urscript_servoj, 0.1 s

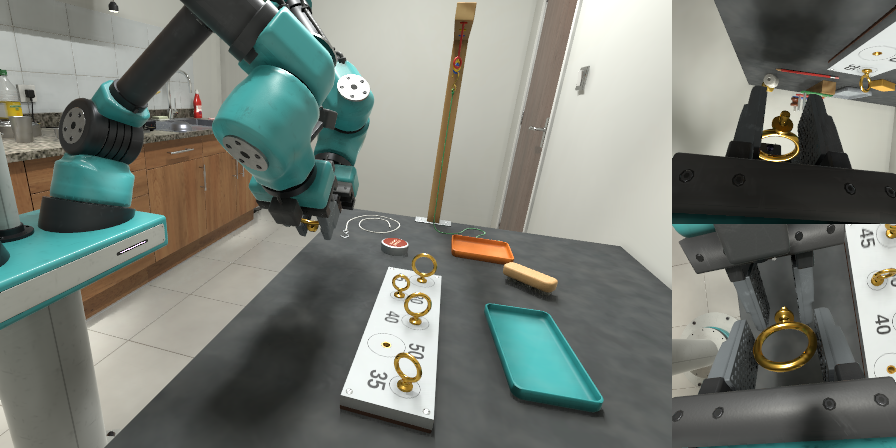R joints -15 40 97 38 42 -103, 600 -6 163, 1 71 -70, 100 -1 1, 49. L joints -12 42 98 38 41 -108, 599 29 134, 1 -71 -71, 100 0 0, 30. Camera 773 -498 331, -24 91 -33, 96 28 6
servoj([-0.2592, 0.7017, 1.6917, 0.6568, 0.7328, -1.8042]) # right
rq_move(122) # right
servoj([-0.2068, 0.7272, 1.7095, 0.6698, 0.7220, -1.8763]) # left
rq_move(174) # left

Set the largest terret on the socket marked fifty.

rq_move(148) # right
servoj([-0.2065, 0.7275, 1.7089, 0.6703, 0.7232, -1.8772]) # left
rq_move(164) # left
